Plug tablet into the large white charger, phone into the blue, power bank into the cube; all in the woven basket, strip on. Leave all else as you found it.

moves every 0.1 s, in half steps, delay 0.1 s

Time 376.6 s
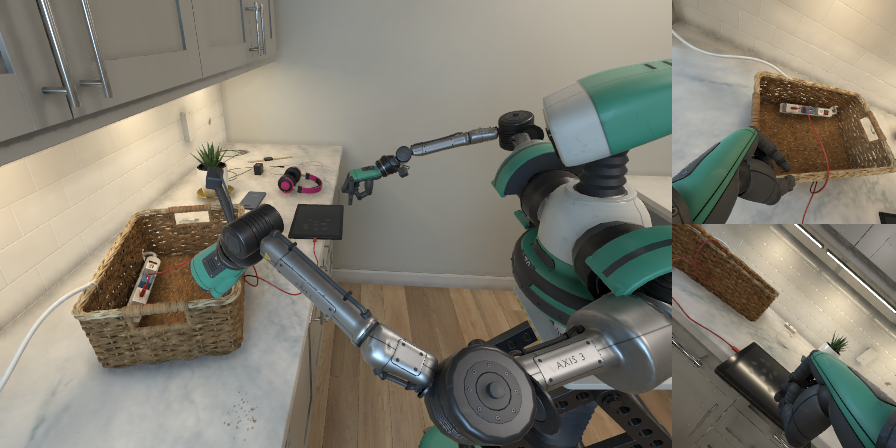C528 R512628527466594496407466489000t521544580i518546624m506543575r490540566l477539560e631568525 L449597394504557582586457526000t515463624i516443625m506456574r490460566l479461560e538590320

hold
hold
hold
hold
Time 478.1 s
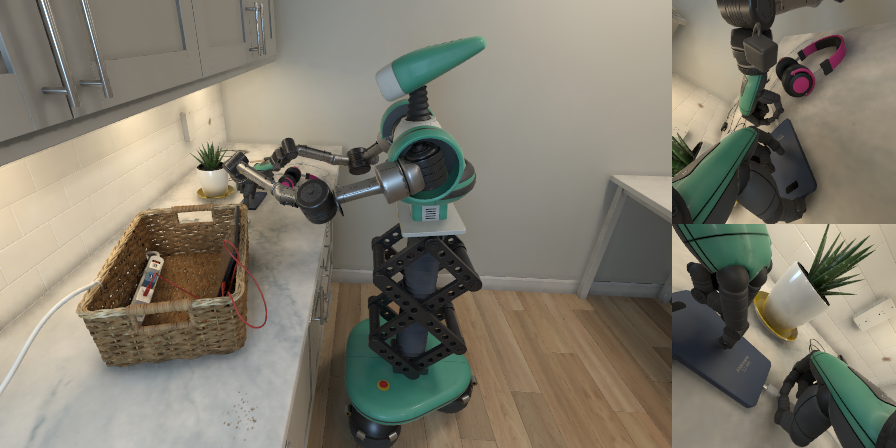C528 R425647596489598519402487513000t517539608i519550609m507546563r490544555l478542551e522627630 L420642558486598511490510401044t517493624i515412625m506456574r490460567l479461559e486605478

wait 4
Ri504484487 Li502509501
Rt503513491i503489491m500500502r500499502l500499501 Lt501496501
Rt501502496i500501496m500498506r500499504l501498505
Rt501494498i499511499m500499507r500496507l501497506
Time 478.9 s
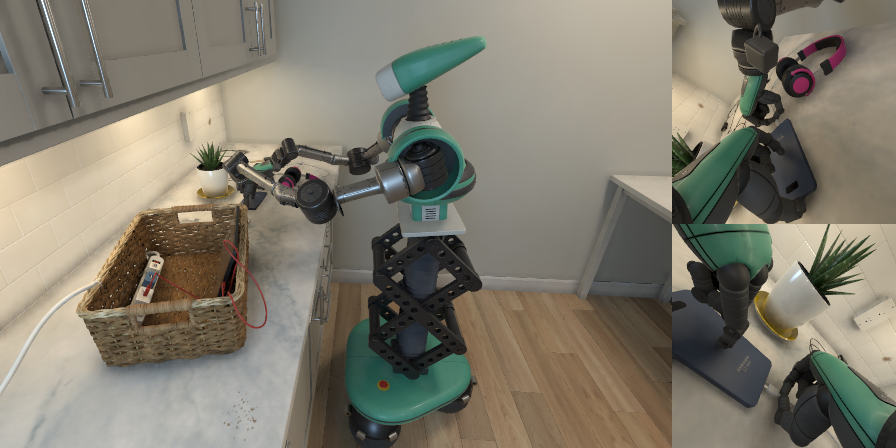C528 R425647596489598519402487513000t517539607i519551608m507545565r490543557l478541552e522627630 L421641558486598511491510401043t517493625i515413626m506456574r490460567l479461559e486605478

Rt501492500i499513500m500499509r500498505 Li502509500
Rt500491501i498512501
Rt500496501i499504501m500499504r500500502l500500502
R497502499t500499500r500500502
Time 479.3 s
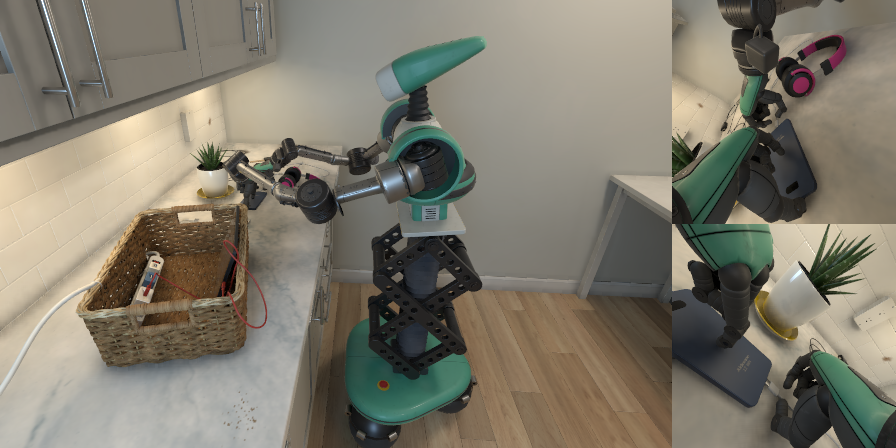C528 R425648596489598519402487513007t518531607i518564608m507544573r490540562l479539557e522627630 L421641558486598511491510401043t517493625i515413626m506456574r490460567l479461559e486605478

Rr500500502l500500502 Lt501496500
Rr500500502 Li502508500
Rr500500502l501500501
R496502502
Lt501497500
hold
R497504499497498495500
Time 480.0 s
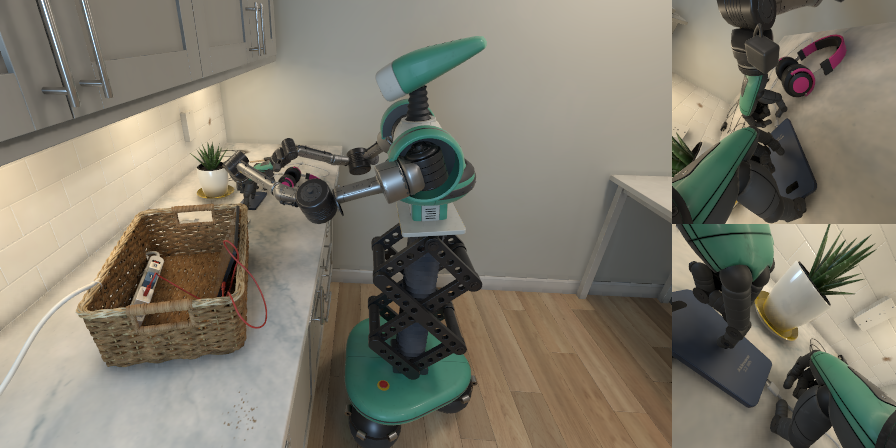C528 R425648596489598519402487513007t518531607i518563608m507543574r490540566l479539559e522627630 L420641558486598511491509401044t517493624i515413625m506456574r490460567l479461559e486604478

R497504497496494491500
R496504495493492490500
R497506495494492492500
R497506497497496495500
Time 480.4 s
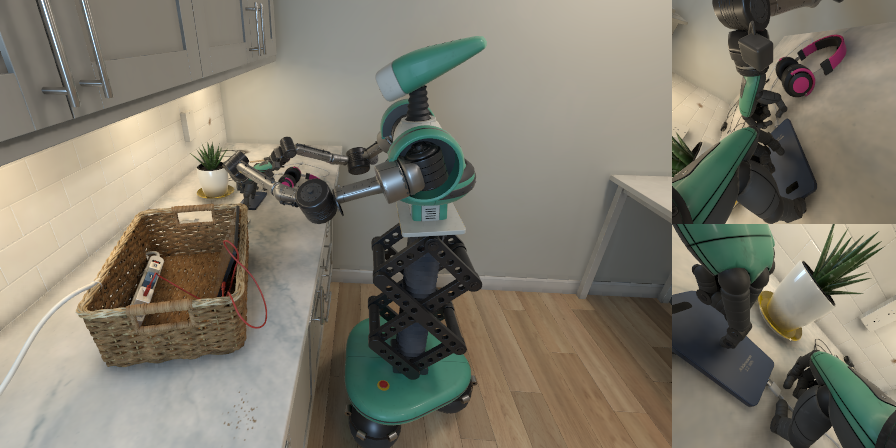C528 R425648595493599516401492510007t518531607i518563608m507543574r490540566l479539559e521626629 L420641558486598511491510401044t517494624i515413625m506456574r490460567l479461559e486605478

R497508499498498496500 Li502508501
R497508499
R496510500
hold
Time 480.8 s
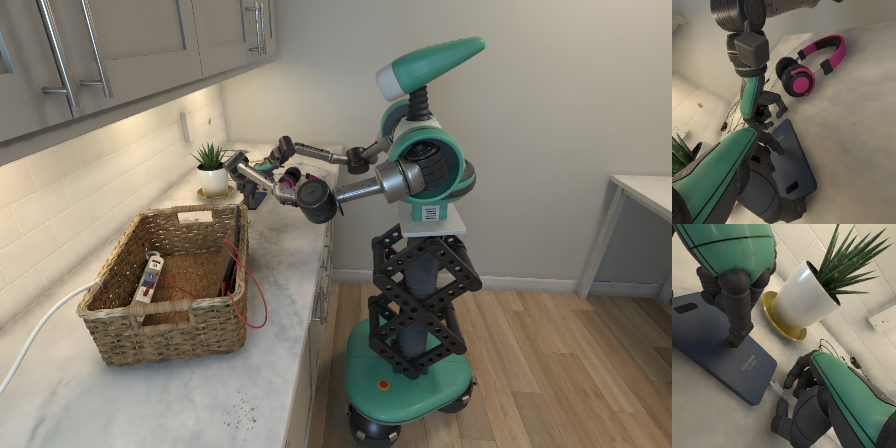C528 R425648595496599514400495508007t517531606i518563608m507543574r490540566l479539559e521626629 L421641558486598511491510401044t517493624i515413625m506456574r490460567l479461559e486605478

hold
R498506501 Lt502497500
R498502501500502500500
R496500502500512500500t501500501
R496500502500522500500
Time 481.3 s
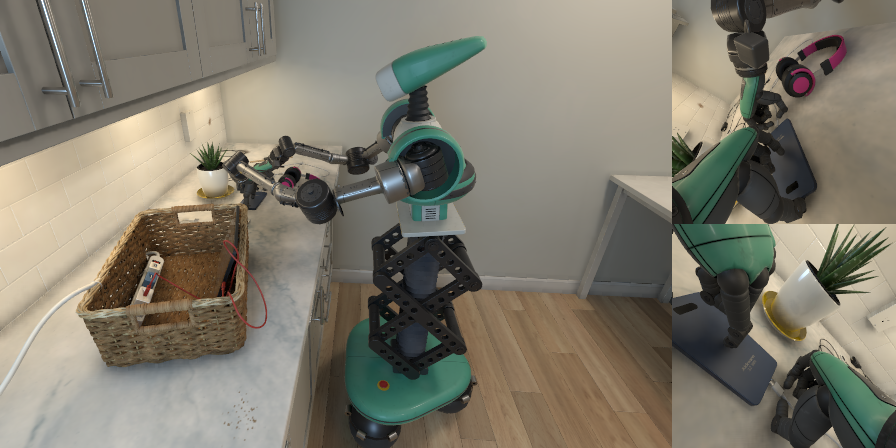C528 R425648595496599514401494511006t517531606i518563608m507543574r490540566l479539559e521626629 L420641558486598511491510401044t517493624i515413625m506456574r490460567l479461559e486605478

R499502503502522499500
R499504503502516499500
hold
R496506502
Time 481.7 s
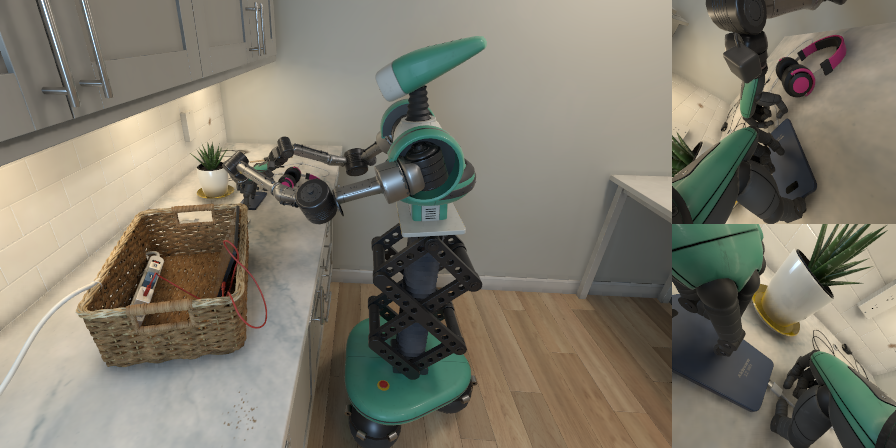C528 R426648595498599515403494523006t518532607i518563608m507543574r490540566l479539559e519627626 L420641558486598511490510401044t517493624i515413626m506456574r490460567l479461559e486605478

Rt499500500
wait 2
Rt500504500i501495500
hold
Ri501495500
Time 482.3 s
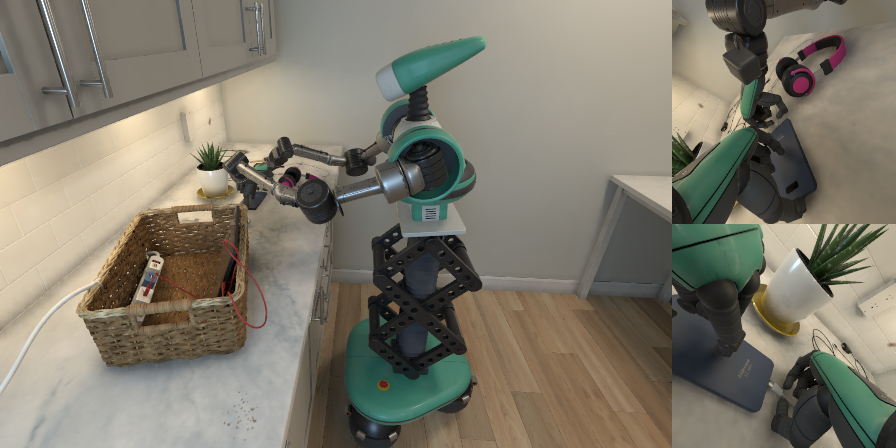C528 R426648595498599515403494523002t517534606i518559608m507543574r490540566l479539559e519627626 L420641558486598511490510401044t517493624i515413626m506456574r490460567l479461559e486605478

Rt500502500i500495500
Ri500495500
Rt500502500i500495500
Rt500502500i500495500
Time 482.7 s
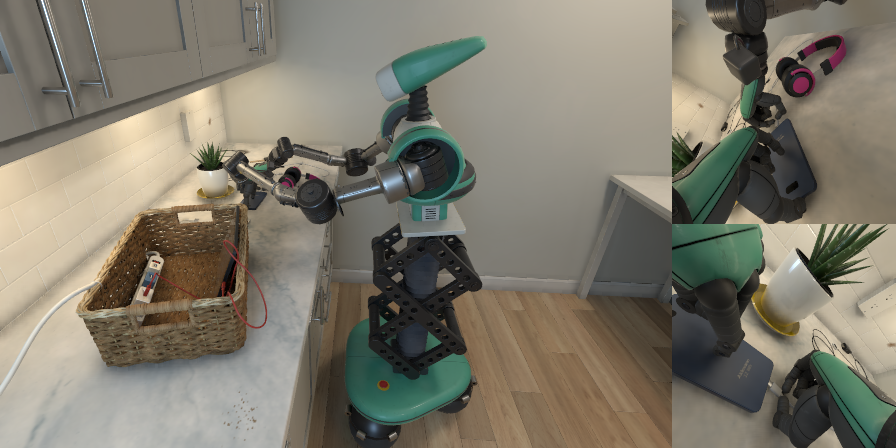C528 R425648595498599515403494523000t517536606i519554608m507543574r490540566l479539559e519627626 L420641558486598511490510401044t517493624i515413626m506456574r490460567l479461559e486605478

Rt500501500i500499500
Rt500501499i500498499 Li501509500
Rt501504498i501496498m500500498r500500498l500500498
Rm500500497r500500497
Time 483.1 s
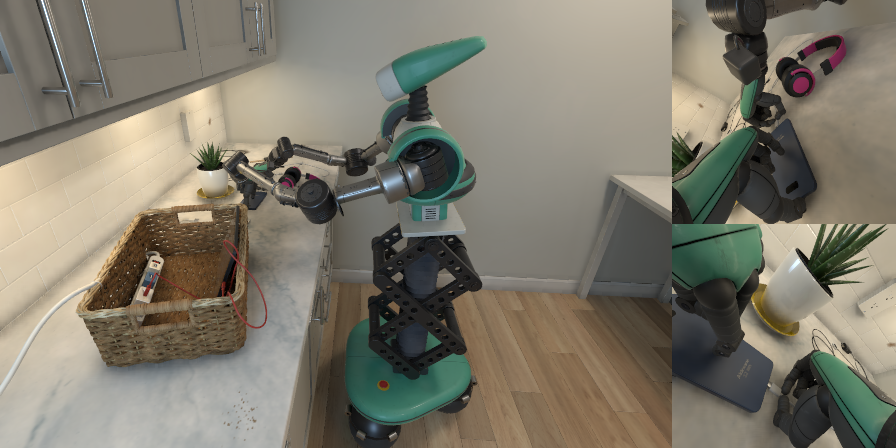C528 R426648595498599515403494523000t517537606i519553608m507543574r490540566l479539559e519627626 L421641558486598511490510401044t517493624i515413625m506456574r490460567l479461559e486605478

Rm500500497l500500497
Rm500500497r500500497
Rm500500497l500501498 Lt502496500
Ri500496498r500501498l500501498
R498502501500498500500m500501498
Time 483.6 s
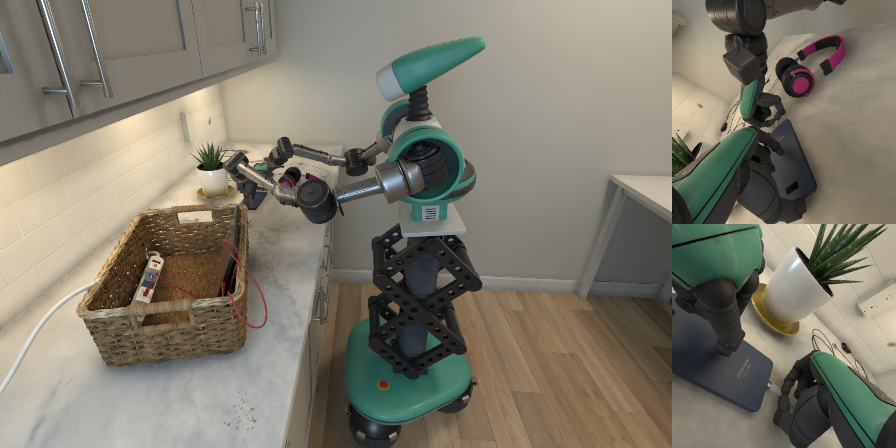C528 R426648595498599515403494523000t518538606i519552607m507543569r490540561l479540555e519627626 L421642558486598511490510401044t517494624i515413625m506456574r490460567l479461559e486605478

R497502503500494500500m500501500
R497500503500492500500l500500501 Li502508501
R495500504500488500500r500500501
R496500502500488500500t500504498i501496498 Lt502495501
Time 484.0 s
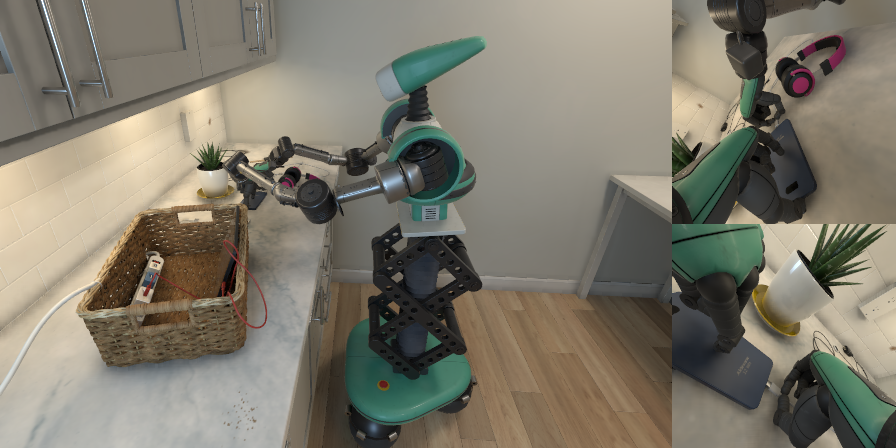C528 R426648596497599515402494517000t518538606i519552607m507544568r490541561l478540555e520627628 L421642558486598511490510401044t517493624i515413625m506456574r490460567l479461559e486605478

R496502502499490498500
R496502502t500505497i501495497r500500499l501500499 Li502508500
hold
R496502500t501507497i501494497m500500499r499501498
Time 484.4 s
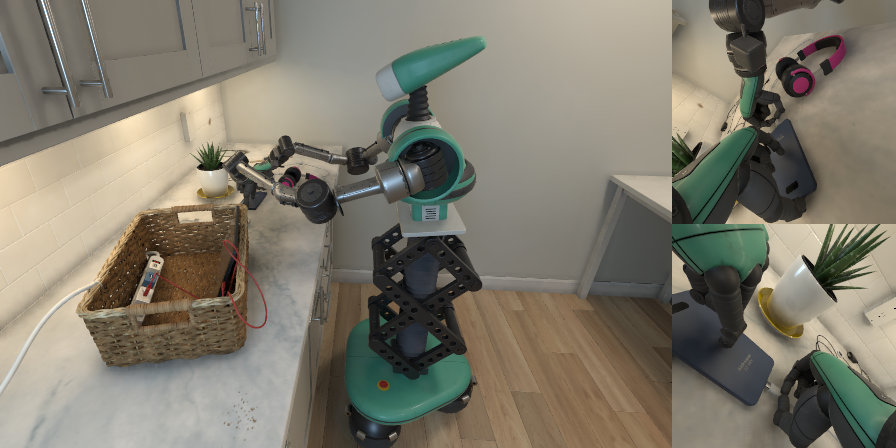C528 R426648596497599514401495513000t518538606i519552607m507544569r490541561l479540555e521626629 L421641558486598511490509401043t517493625i515413625m506456574r490460567l479461559e486604478

Rt501507496i501493496m500500498l500500499e500496504
Lt501496500
Rt501509495i502492495m499500498r500500498l500501499
hold
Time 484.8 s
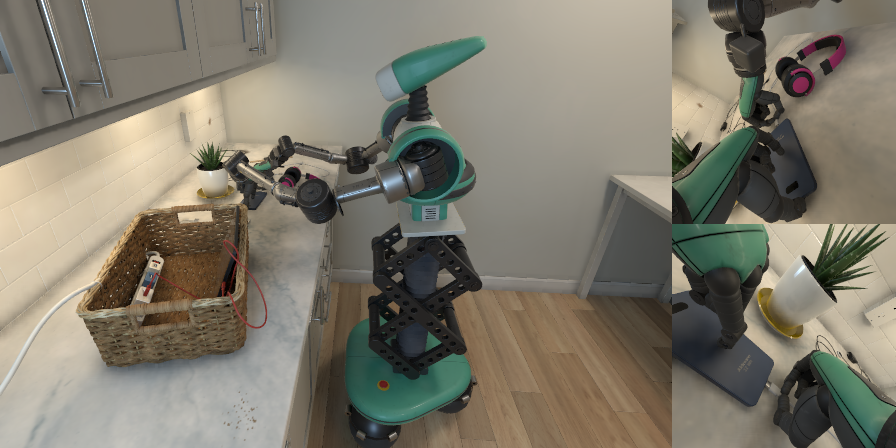C528 R425648596497599514401495513000t518538606i519551608m506544566r490542558l478541553e521626629 L421641558486598511490509401044t517493624i515413625m506456574r490460567l479461559e486604478

Rt501510494i502491494m500500498r500501498l500501498
hold
R497502499504500500500t501511494i502489494m500501498
R497500499510500502500 Lt501497500
R496498500510500502500t501512493i502489493r500501499l500500499
R497500499509500500500
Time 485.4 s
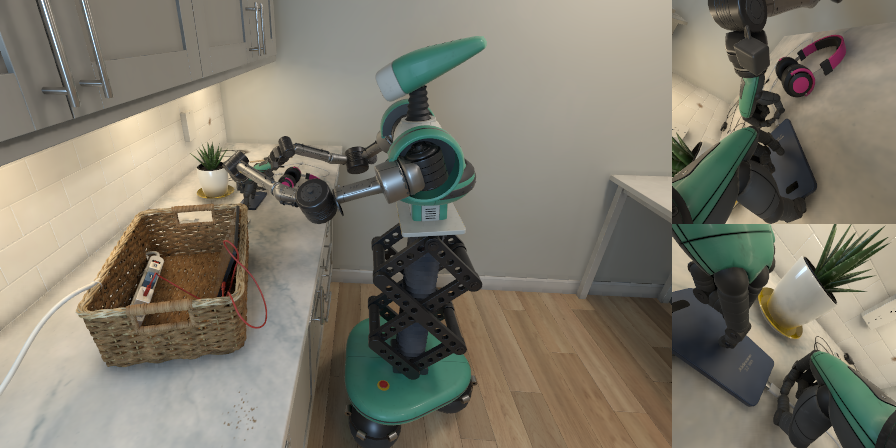C528 R425648596495598519401493512000t518538607i520551608m506545564r490543557l478542552e520625629 L421642558486598511490510401044t517493624i515413625m506456574r490460567l479461559e486605478

Li502508501
hold
hold
R494502501
hold
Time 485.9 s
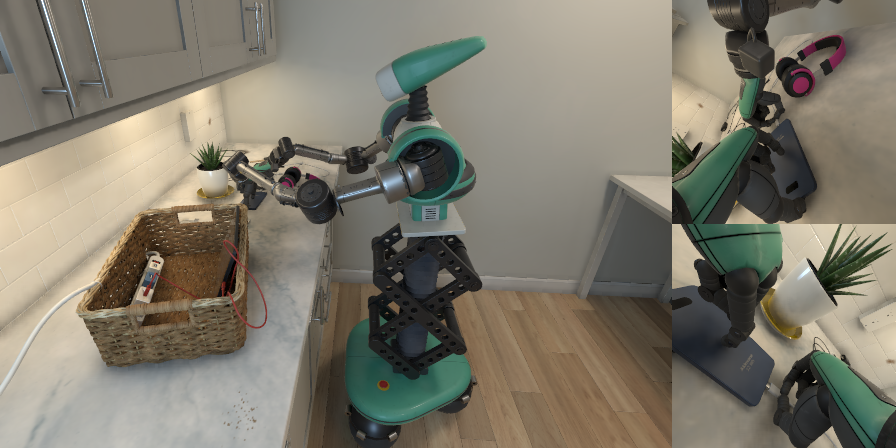C528 R425648596495598522401493512000t518538607i520551608m506545564r490543557l478541551e520625628 L421641558486598511490510401044t517493624i515413626m506456574r490460567l479461559e486605478

hold
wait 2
R496502502
R495502503501500502500
R495502503499502503500
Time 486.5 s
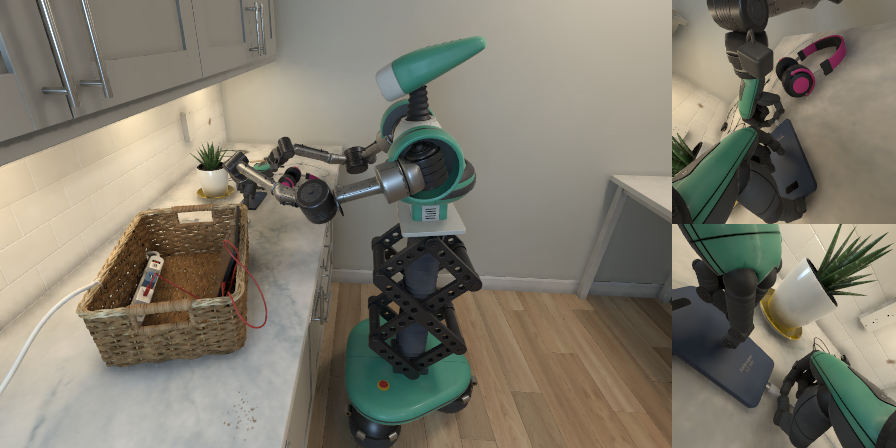C528 R425648596495598522401493512000t518538607i520551608m506545564r490543557l478541551e519625628 L421641558486598511490510401044t517493624i515413626m506456574r490460567l479461559e486605478

R496502502499502503500
hold
hold
hold
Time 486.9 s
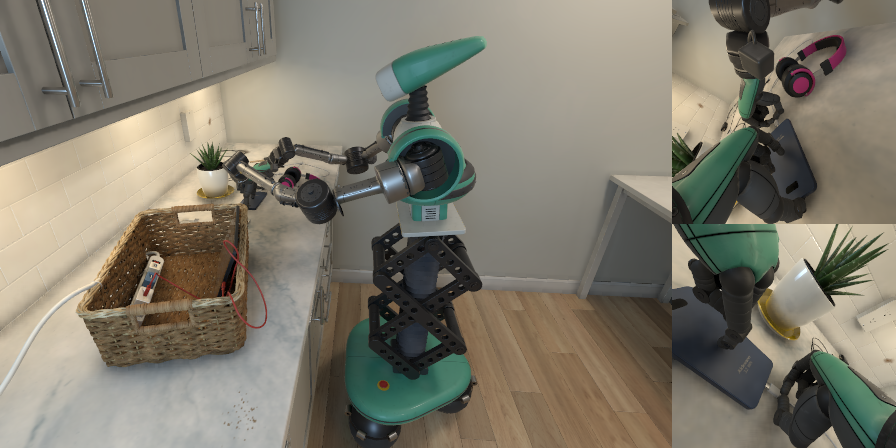C528 R425647596494597522401491513000t518538607i520551608m506545564r490543557l478541551e520626629 L421641558486598511490510401044t517493624i515413626m506456574r490460567l479461559e486605478

R497504499
hold
hold
R497502497
